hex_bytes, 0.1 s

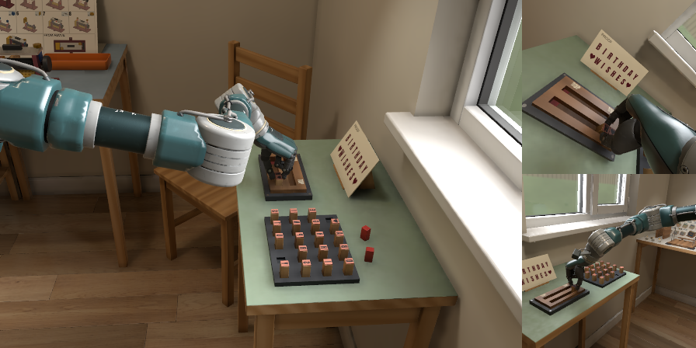R 62 642 1025, 1 100 1, 100 -1 8, 5, tips 15 33 124, 16 60 126, 7 45 63, -10 42 56, -22 42 51. Base. Camera 687, 2 53 85, 100 -3 0

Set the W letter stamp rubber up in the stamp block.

800800800800800800EFD7FF7E9802800812803800800800800800800800800800800800800
